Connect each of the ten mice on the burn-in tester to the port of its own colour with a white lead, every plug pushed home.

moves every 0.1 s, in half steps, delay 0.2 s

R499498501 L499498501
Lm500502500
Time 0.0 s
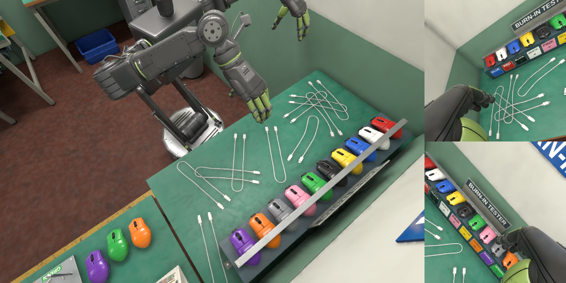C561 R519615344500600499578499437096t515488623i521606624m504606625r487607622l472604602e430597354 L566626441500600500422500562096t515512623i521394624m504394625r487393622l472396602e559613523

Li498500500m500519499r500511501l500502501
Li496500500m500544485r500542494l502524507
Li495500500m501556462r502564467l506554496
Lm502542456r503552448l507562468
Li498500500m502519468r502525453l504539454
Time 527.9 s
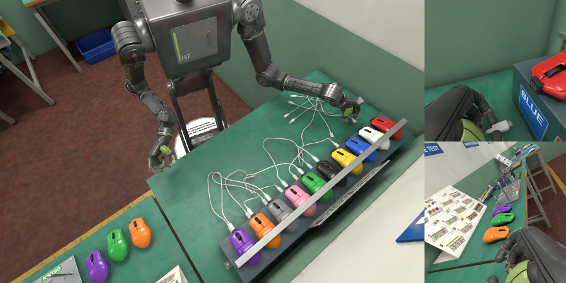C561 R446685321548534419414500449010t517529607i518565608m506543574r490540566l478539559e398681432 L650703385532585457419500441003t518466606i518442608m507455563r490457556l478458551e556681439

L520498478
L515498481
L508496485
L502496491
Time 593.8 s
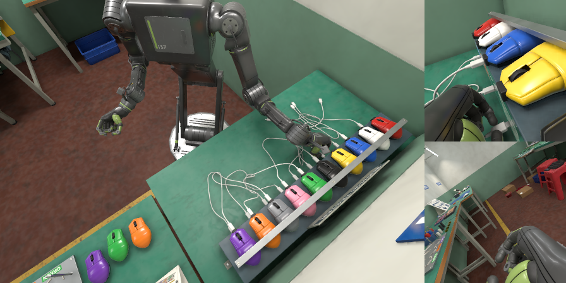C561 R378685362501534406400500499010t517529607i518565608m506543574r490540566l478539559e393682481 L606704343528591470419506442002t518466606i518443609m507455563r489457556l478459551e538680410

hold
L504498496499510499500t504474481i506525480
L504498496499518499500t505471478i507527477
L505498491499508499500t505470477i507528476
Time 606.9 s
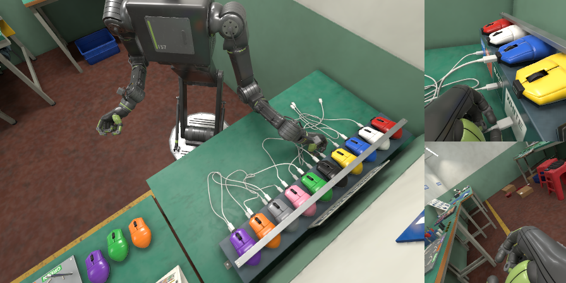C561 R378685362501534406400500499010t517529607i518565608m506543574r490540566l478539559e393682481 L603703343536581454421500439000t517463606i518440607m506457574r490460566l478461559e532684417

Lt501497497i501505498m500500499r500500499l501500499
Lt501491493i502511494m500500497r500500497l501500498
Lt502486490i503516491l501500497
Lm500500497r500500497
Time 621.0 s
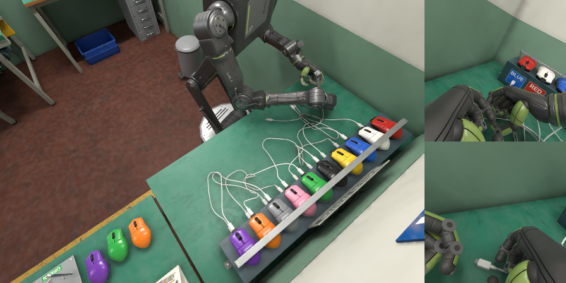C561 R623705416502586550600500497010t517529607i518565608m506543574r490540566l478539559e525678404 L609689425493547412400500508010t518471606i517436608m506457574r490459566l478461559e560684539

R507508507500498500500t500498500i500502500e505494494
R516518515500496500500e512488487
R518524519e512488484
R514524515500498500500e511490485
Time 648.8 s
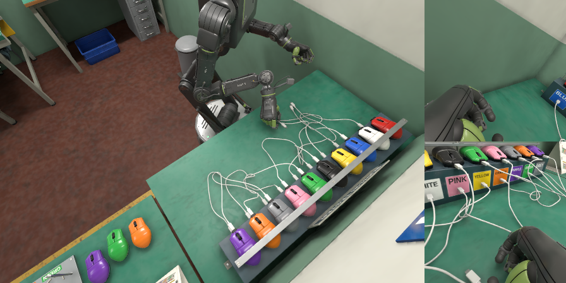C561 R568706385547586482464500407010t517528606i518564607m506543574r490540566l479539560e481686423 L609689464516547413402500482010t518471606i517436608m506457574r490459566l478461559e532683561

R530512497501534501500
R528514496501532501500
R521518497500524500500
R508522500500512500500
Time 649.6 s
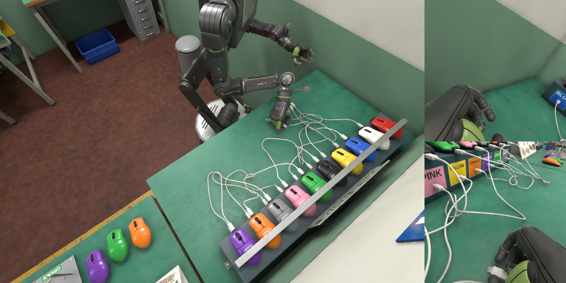C561 R577712383537587466432501427009t517530606i518564608m506543574r490540565l479539560e503688431 L609689464516547413402500482010t518471607i517436608m506457574r490459566l478461559e532683561

hold
Ri501494500
Rt500499500i500494499
Ri500495500
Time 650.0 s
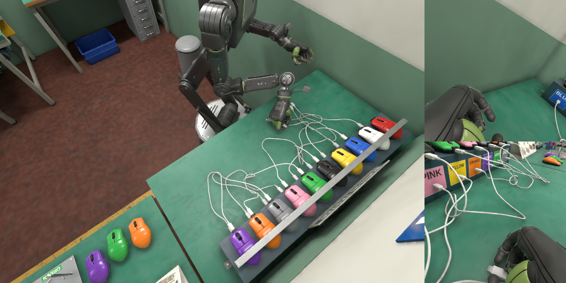C561 R577712383537587467432501427006t518531606i518561608m506543574r490540566l479539560e503688431 L609689464516547413402500482010t518471607i517436608m506457574r490459566l478461559e532683561

Ri500499500
Rt500505499i501496498m500500499r500501499l500500499
Rt500510497i501492495m500500497r500500497l500500497
R499504499t501512495i502490493
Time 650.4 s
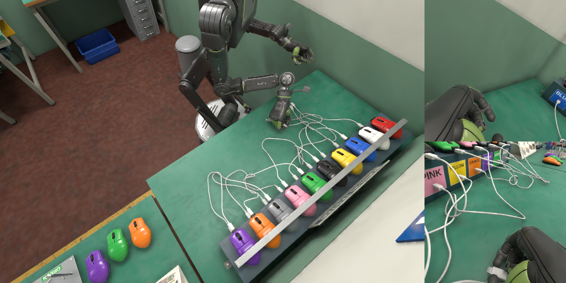C561 R577712383537587467432501427005t518530606i519556608m506543574r490540566l479539560e503688431 L609689464516547413402500482010t518471606i517436608m506457574r490459566l478461559e532683561

Rt500511495i502489494m500500497r500500497
Rt500511495m500500497r500500497l501501498
Rt500511495m500500497r500500497l501501498
Ri502488493m500500497r500500497l501501498
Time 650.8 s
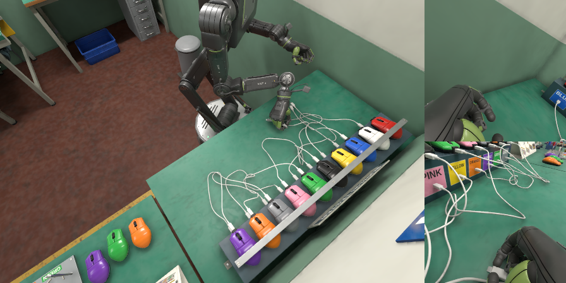C561 R577712384537587467432501427002t519533606i519557608m506543571r490540563l479539557e503688431 L609689464516547413402500482010t518471607i517436608m506457574r490459566l478461559e532683561

Rm500500497r500500497l500500498
R497500495499502501500
R492492491499506501500t500512494m500500497r500501497l500500498
R486488485500510500500
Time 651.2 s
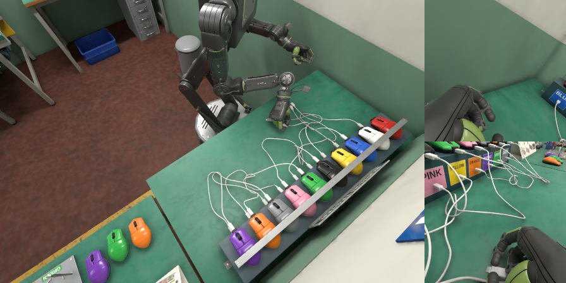C561 R577712384537587466432501427001t519533606i524556609m506544567r490540560l479540554e503688431 L609689464516547413402500482010t518471606i517436608m506457574r490459566l478461559e532683561

R479490478500516500500e505500491
R475496474500522500500m500501498r499501499l500501498e508500491
R474498472500524500500
R477500474500522500500
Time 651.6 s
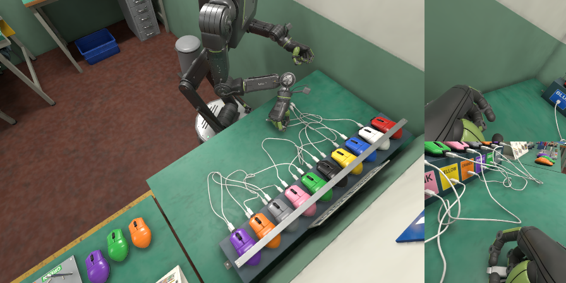C561 R574710380534587463426500432000t516534607i526555609m506544564r491541557l479540552e504688431 L609689464516547413402500482010t518471607i517436608m506457574r490459566l478461559e532683561

R482506481500516500500i495489493r500502499
R488510489500508500500
hold
R497502500
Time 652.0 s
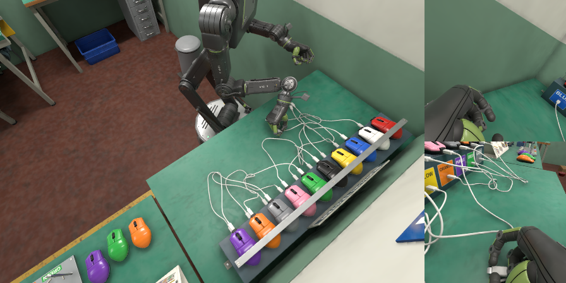C561 R569711375528587459417501445001t516534607i525555609m506545563r490542556l478541551e506688430 L609689464516547413402500482010t518471606i517436608m506457574r490459566l478461559e532683561

hold
hold
hold
Rt502506497i496495495m500500504r500499502l500499501
Rt502498501i495504498m500499506r500498506l501498505
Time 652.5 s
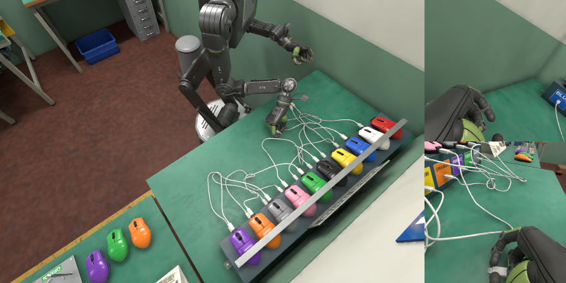C561 R569711374528587458416501446001t516534606i524556609m506545563r490543556l478541551e506688430 L610689464516547413402500482010t518471607i517436608m506457574r490459566l478461559e532683561

Rt501495500i495508498m500497509r500498509l501498508
Rt501494501i497508499m500499508r500498507
Rt500495500r500499505
Rt500497500r500500503l500500502
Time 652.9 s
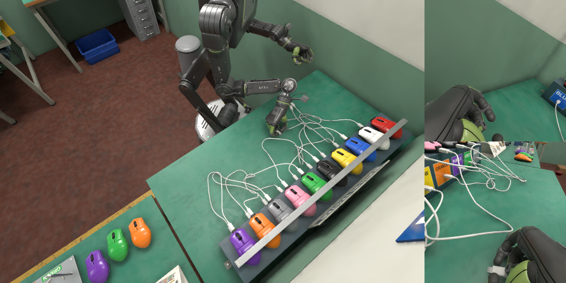C561 R569712374528587458416501446005t517532606i519561607m506542570r490541562l479539557e506688430 L609689464516547413402500482010t518471607i517436608m506457574r490459566l478461559e532683561

Ri500500501r500500503
R500494500i500499500
R500482503i500499500
R499474510t500501500r499500501
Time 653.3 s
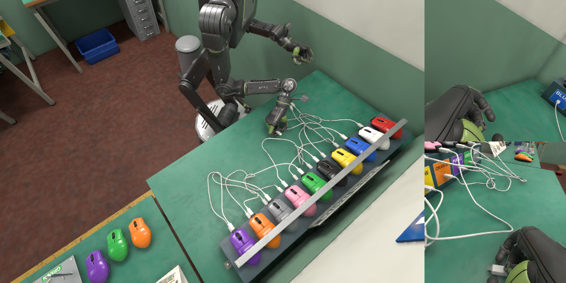C561 R569712374528587459416501445011t517528606i517565608m506543574r490540566l479539560e506688430 L609689464516547413402500482010t518471607i517436608m506457574r490459566l478461559e532683561

R496476523r499500500
R490482532r500500499
R491486535t500501500
R495488530
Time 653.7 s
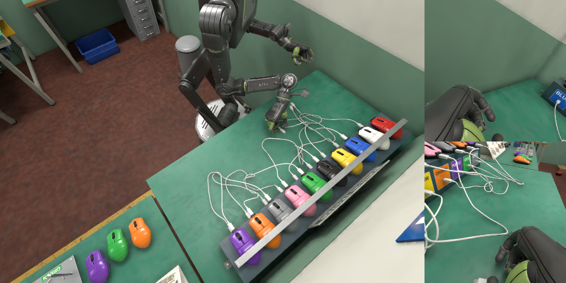C561 R568707378528587459416501445010t517528606i518565608m506543574r490540567l479539560e506688431 L609689464516547413402500482010t518471607i517436608m506457574r490459566l478461559e532683561

R497492516
R499498504500502500500
hold
hold
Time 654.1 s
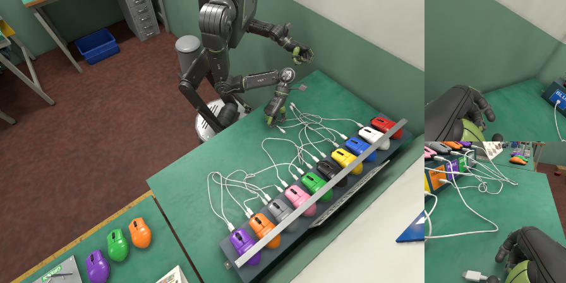C561 R567705383528587458416501446010t517529606i518565608m506543574r490540567l479539560e505688434 L609689464516547413402500482010t518471607i517436608m506457574r490459566l478461559e532683561

hold
R509508490500488500500
R519518479500478500500e486500474
R519522476499480501500
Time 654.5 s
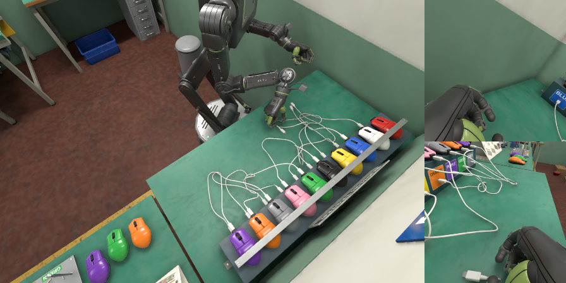C561 R567706382528587458416501445010t517529606i518565608m506543574r490540567l479539560e505688434 L609689464516547413402500482010t518471607i517436608m506457574r490459566l478461559e532683561

R516522482500484500500
R509524490500488500500
R503522497
R499512501
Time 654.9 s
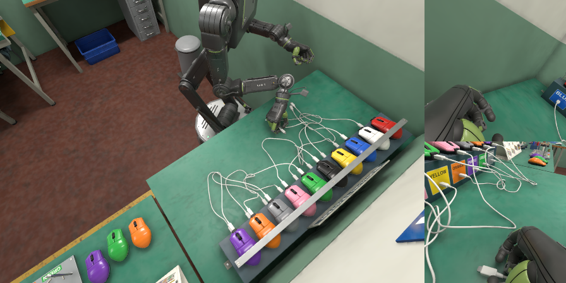C561 R571711378533587463425500434010t517529606i518565608m506543574r490540567l479539560e503688430 L609689464516547413402500482010t518471607i517436608m506457574r490459566l478461559e532683561

R497508500t500504501i501495500
hold
Ri501495500
Rt498498500i500495500
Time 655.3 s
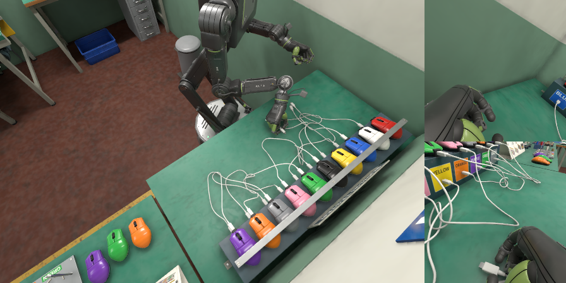C561 R572712378534586463426500433008t519530605i518564608m506543574r490540566l479539560e502688430 L609689464516547413402500482010t518471606i517436608m506457574r490459566l478461559e532683561

Ri500495500
Ri500495500
Ri501495500
Rt499502500i501497498
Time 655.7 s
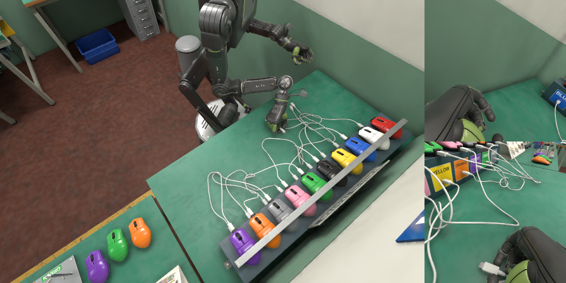C561 R572712378534586463426500433005t519530605i518557608m507543574r490540566l479539560e502688430 L609689464516547413402500482010t518471607i517436608m506457574r490459566l478461559e532683561

Rt500509498i502493495m500500498r500501498l500500498
Rt500514496i502488492m500500497r500500497l501500497
Rt500514495i502487492m500500497
Rt500513494i502485491m500500497r500500497l501501497
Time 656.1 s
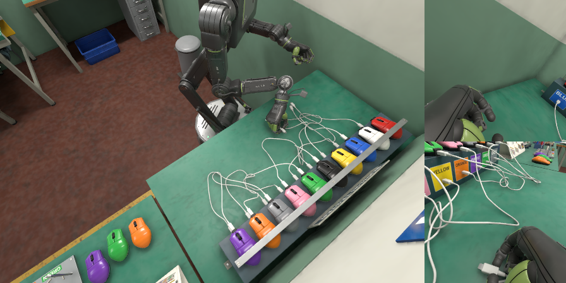C561 R572712379534586463426500433003t519532605i520555608m507543573r490540565l479539559e502688430 L609689464516547413402500482010t518471607i517436608m506457574r490459566l478461559e532683561

Rt500514494m500500497r500500497
Ri503484490m500500497l500500498
Rm500500497r500500497l500500498
R496506496
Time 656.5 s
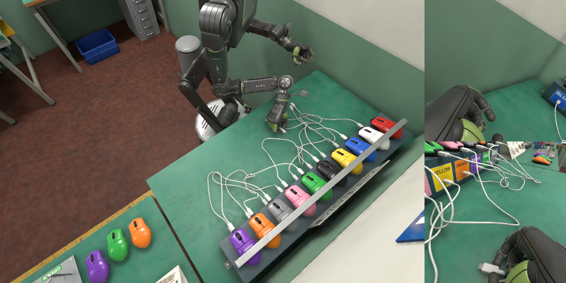C561 R572712379534586463426500433001t519533606i519556609m507543569r490540561l479540555e502688430 L609689464516547413402500482010t518471607i517436608m506457574r490459566l478461559e532683561

R496496496t501514493i504483489m500500497r500501497l500501498
R497482495
R507460490500502500500
R519442482499504499500t501510495i503486491m500501498r499501498l500501498
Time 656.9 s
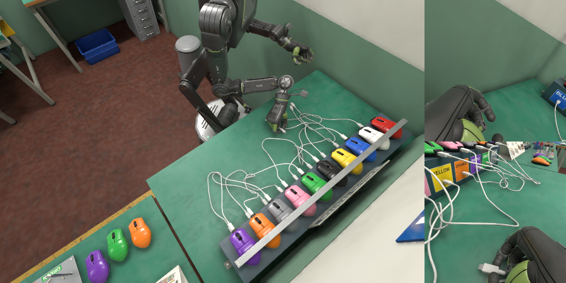C561 R572711378533587463426500433001t518534606i518556610m507543566r490541558l479540553e502688430 L609689464516547413402500482010t518471607i517436608m506457574r490459566l478461559e532683561

R541436467499506499500t500506497i502490494e559488467
R555438453499506499500e577480456
R561440444499508499500m500501499r500502499e583472459
R562442443497508497500e583466461
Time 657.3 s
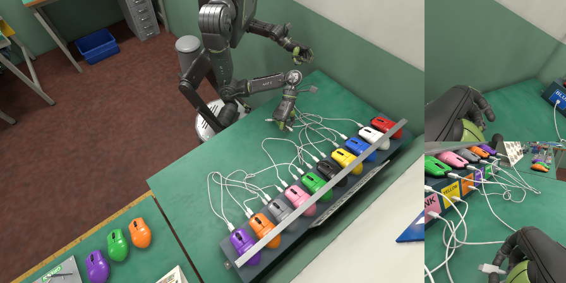C561 R578699373533586461424500435001t518534606i518556610m507544563r490542556l478541551e510687426 L609689464516547413402500482010t518471607i517436608m506457574r490459566l478461559e532683561

R561448447497508497500e576464463
R555456447497506497500
R548470449499504499500
R541486454499502499500
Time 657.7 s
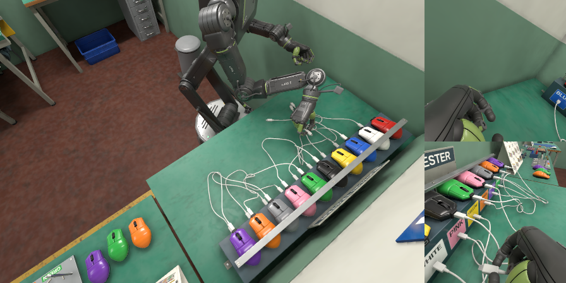C561 R591688360532585458420500440002t518534606i518556610m507545563r490543556l478541551e528680417 L610689464516547413402500482010t518471607i517436608m506457574r490459566l478461559e532683561

R531500463t501507497i503489494
R518506473499500499500t501509496i503488493
R506504487t501507496
Rt500507497i496490494
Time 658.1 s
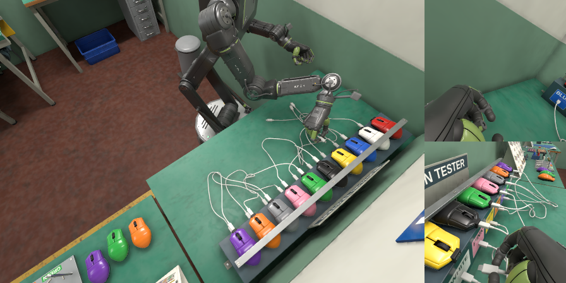C561 R600686351531585457419500441002t518534606i522556610m507545563r490543556l478541551e538673412 L610689463516547413402500482010t518471606i517436608m506457574r490459566l478461559e532683561

R499498501499500499500i493492494
hold
Ri501489493
hold
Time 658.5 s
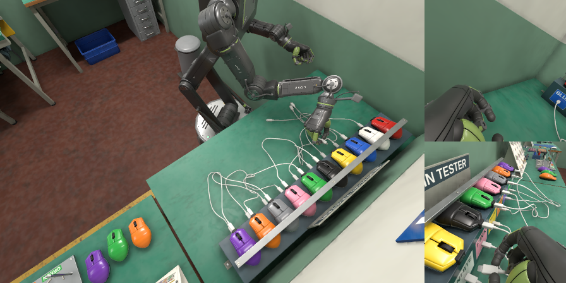C561 R601686349532584456419500441002t516534607i520556610m507545563r490543556l478541551e538672411 L610689464516547413402500482010t518471606i517436608m506457574r490459566l478461559e532683561

hold
hold
R496496502
hold
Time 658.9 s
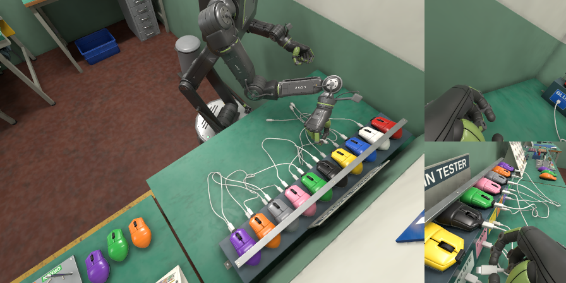C561 R601686350532584456419500441002t516533607i524556610m507545563r490543556l478541551e538672411 L610689464516547413402500482010t518471606i517436608m506457574r490459566l478461559e532683561

hold
hold
R500498497t502506496i496491494
R503498494t502505497i496492495
hold
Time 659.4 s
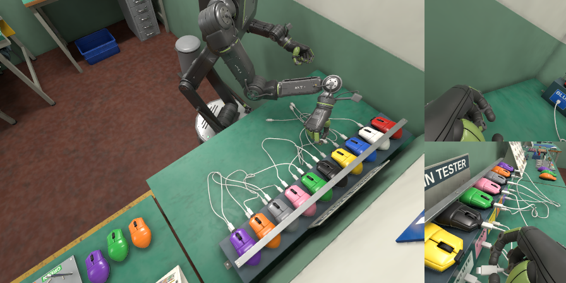C561 R600686350532584456419500441002t516533607i524556610m507545563r490543556l478541551e538672411 L610689464516547413402500482010t518471607i517436608m506457574r490459566l478461559e532683561

R500498500t501504498i499492495m500500501r500499501l500500501
Rt500503498m500499502r500499502
Rt501503498i500493496l501500502
Rm500499502r500500502l501499502
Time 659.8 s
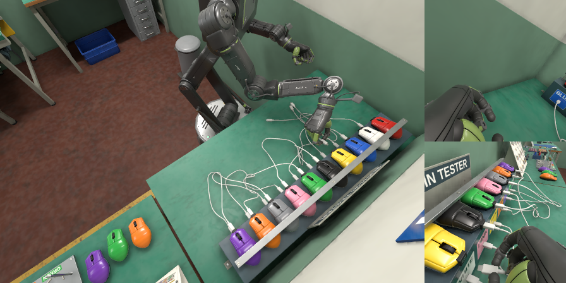C561 R601686349532584456419500441002t517534607i519556610m507545563r490543556l478541551e539672411 L610689464516547413402500482010t518471607i517436608m506457574r490459566l478461559e532683561

R500498500t501504498m500500502
R503498494498506496500i501492495m500500501
R508496488495512493500r500500499
R511496485494516492500m500500499l500501499
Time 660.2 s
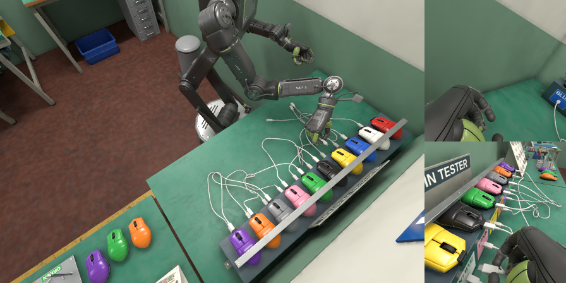C561 R601686349532584456419500441001t518534607i518556610m507544565r490542558l479541553e539672411 L610689464516547413402500482010t518471607i517436608m506457574r490459566l478461559e532683561

R511496485494514492500
R505498491497508495500
R500496497
hold
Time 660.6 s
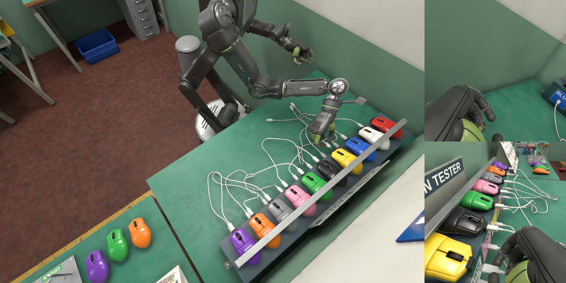C561 R604686345532580449413503450002t518533607i518556610m507544565r490542558l478541552e543669411 L610689464516547413402500482010t518471606i517436608m506457574r490459566l478461559e532683561

hold
R498500496501496501500t501505498i502491495
R501500493500494503500t500506497m500501499r500501499l500500499
R501500493500496503500m500501498
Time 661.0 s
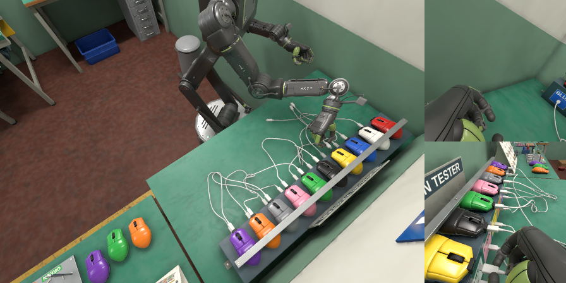C561 R604686345532580449413503450002t518533607i518556610m507544565r490542558l478541552e543669411 L610689464516547413402500482010t518471606i517436608m506457574r490459566l478461559e532683561

R503498494i502490494r500501498
R503498494
R503498494
hold
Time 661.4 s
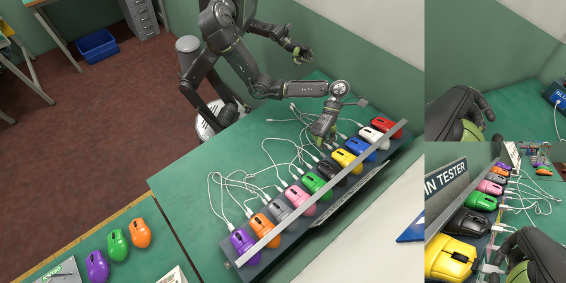C561 R604686343532581451414502448002t517534606i519556610m507545563r490543556l478541551e543668410 L610689463516547413402500482010t518471607i517436608m506457574r490459566l478461559e532683561

Rt501507497i501489494
Rt502508496i502488493
R500498497t502509496i502487492
Rt502513493i502483489r499500500
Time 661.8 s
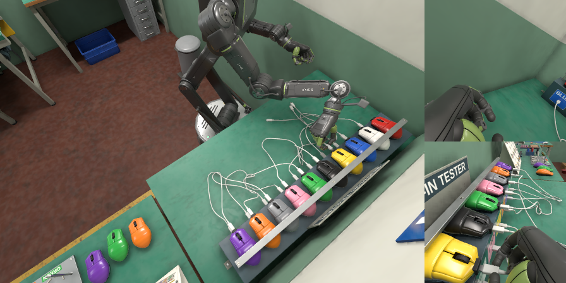C561 R605686343532581451414502448002t517534606i519556610m507545563r490543556l478541551e544668409 L610689464516547413402500482010t518471607i517436608m506457574r490459566l478461559e532683561

R503496500501504501500t504522487i499477482m500500501r500499501
R503496500504510504500t506529479i502471473
R505498497504516501500i505470472
R508498494501518501500t506526481i506471474m500500499r500501499
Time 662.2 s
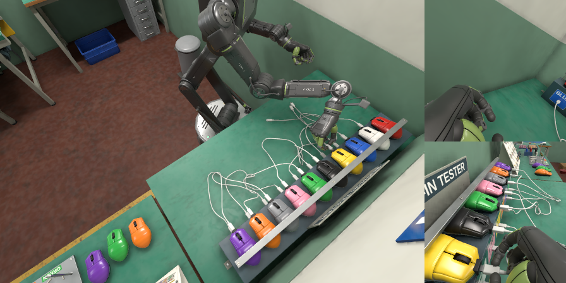C561 R605686343530582450413502450001t515534606i520556611m507545563r490543556l478541551e544667409 L610689464516547413402500482010t518471606i517436608m506457574r490459566l478461559e532683561

R509498490500516500500t507528480i507469471
R511498485500512500500
R509498484500508500500
R506498487
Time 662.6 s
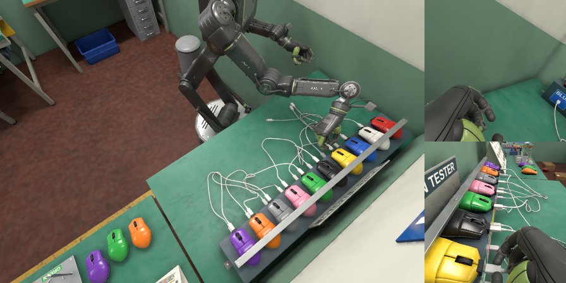C561 R606686342524583449408502460000t514536605i518558611m507545563r490543556l478541551e550661409 L609689464516547413402500482010t518471607i517436608m506457574r490459566l478461559e532683561

R502498491499498499500
R501498493
R500498494
hold
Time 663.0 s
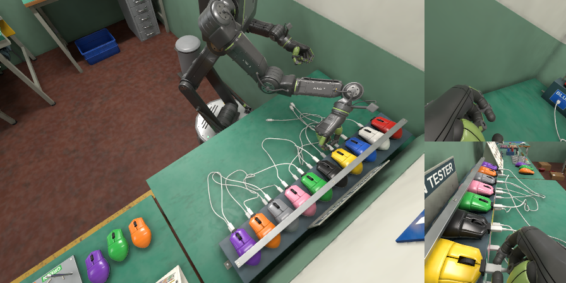C561 R607686342522583448407501463000t514537605i518559611m507545563r490543556l478541551e552659408 L609689464516547413402500482010t518471607i517436608m506457574r490459566l478461559e532683561

hold
hold
R497498497
R496498502t508526481i508469472
Rt507519488i506475480m500499503r500499502l501500501
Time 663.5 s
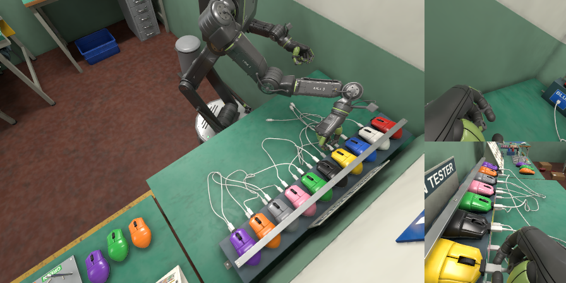C561 R607686342522583448407501463000t514537605i518559611m507545563r490543556l478541551e552659408 L610689464516547413402500482010t518471607i517436608m506457574r490459566l478461559e532683561

Rt505504497i502492492m500499506r500499503l501498503
Rt503492501i499506497m500497509r500497508l501498507
Rt503490502i499509497m500499508r500498507
Rt502490502i498509498m500500506
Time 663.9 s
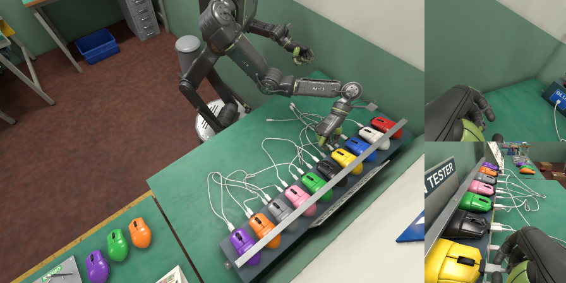C561 R606686342522583448407501462000t515536605i518559610m507544567r490542558l479540553e551660409 L610689463516547413402500482010t518471606i517436608m506457574r490459566l478461559e532683561

Rt501495501i499505500r500500503l500500502
Rt500499500i500501500
R497498503500498500500t500501500l500500501
R495500506500488500500
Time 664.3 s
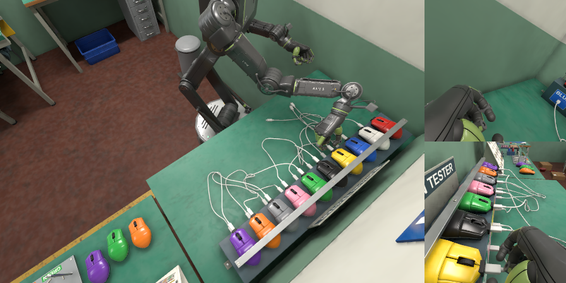C561 R606686342522582448407501462014t517526607i517567607m507543574r490540565l479539559e551660408 L610689463516547413402500482010t518471606i517436608m506457574r490459566l478461559e532683561

R489502509500478500500t500501500
R486504512499474501500
R486502512499476501500
R493500507500484500500
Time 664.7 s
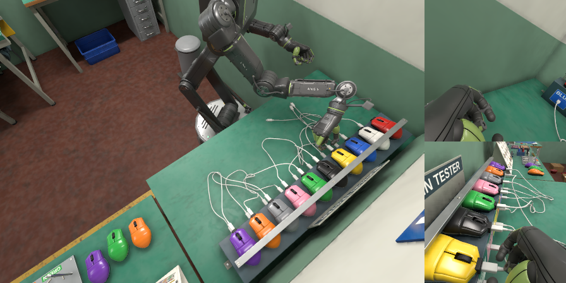C561 R605686343528582451412501452013t518527607i517567607m507543574r490540566l479539559e548664409 L610689464516547413402500482010t518471607i517436608m506457574r490459566l478461559e532683561

R497500503500494500500m499500500
hold
hold
Rm500501500
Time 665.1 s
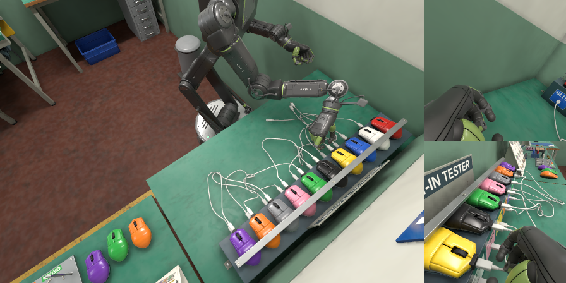C561 R604687344532582453417500444013t518527607i517567607m506543574r490541566l479539559e542669410 L610689464516547413402500482010t518471607i517436608m506457574r490459566l478461559e532683561

R497494500 L497492500
R496486504t500504498i500496499m500500499r500500499l500500499 L499472501
R491478510t500501499i500499500m500500501r499500500l501500500 L499450501
R479470529t500507498i501494498m500500499r500500499l500500499e486510504 L499442501
R466464547t500499500i500499500m500500501r500500501l500500501 L500446500
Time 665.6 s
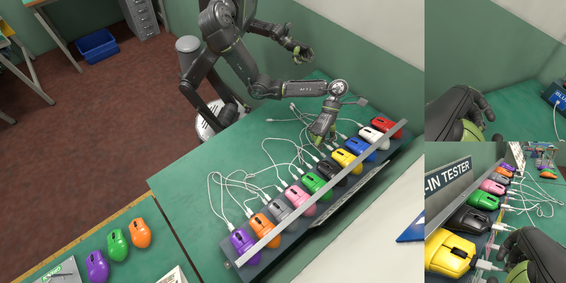C561 R604686345532583453417500444013t517528607i517567607m506544574r490541566l479539559e542669410 L610688463516547413402500482010t518471607i517436608m506457574r490459566l478461559e533684561

R455468562497494497500t500506498i501493498m500500498r500500499l500500499 L500468500
R449480572491486492500t500497501i500501501m500500501r500500501l500500501
R443498575481472483500
R443514575475460474500e352564531
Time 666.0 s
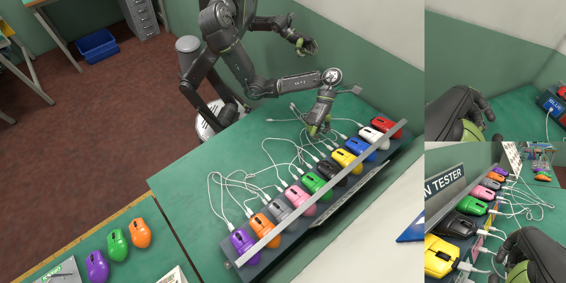C561 R598679354533582453418501443007t518531605i518563606m506543574r490540566l478539559e537674413 L610677463516547413402500482010t518471607i517436608m506457574r490459566l478461559e536684559

R444522571473452468500e324548514 L497498500
R449524569473450465500e313522496 L497498500
R450524568477450463500e312494488
R453524565480452463500e325472483
